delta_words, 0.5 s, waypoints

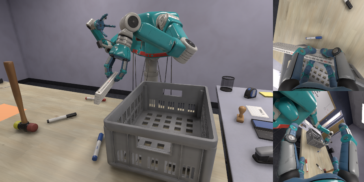R -221 -35 1260, 69 7 -72, -71 -9 -69, 126, tips 0 -73 123, 72 0 123, 0 72 123, -72 0 123. L -93 170 592, -32 90 -28, -67 -1 74, 21, tips 0 16 122, 17 0 121, 0 -18 123, -19 0 123. Camera 1169, -1 36 93, 100 2 0

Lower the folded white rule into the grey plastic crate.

R right 0 tipaway 0 L right 186 down 20 near 34 ccw 8 tipright 1 close 15t500480488i473500484m499532476r531500479
